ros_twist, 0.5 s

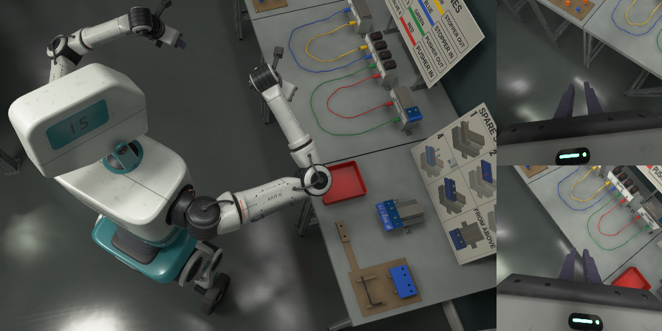R 550 -200 244, 47 0 -88, 0 -100 0, 18. L 551 199 242, 47 0 -88, 0 -100 0, 24. Base. Camera -157 -522 1432, 33 22 -92, 50 -86 -3

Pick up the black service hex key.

right_twist: {linear: {x: -0.001, y: -0.002, z: 0.000}, angular: {x: 0.00, y: 0.00, z: 0.00}}
right_gripper: {position: 0.018}
left_twist: {linear: {x: 0.000, y: -0.003, z: 0.000}, angular: {x: 0.00, y: 0.00, z: 0.00}}
left_gripper: {position: 0.024}
cmd_vel: {linear: {x: 0.130, y: -0.018}, angular: {z: -0.542}}
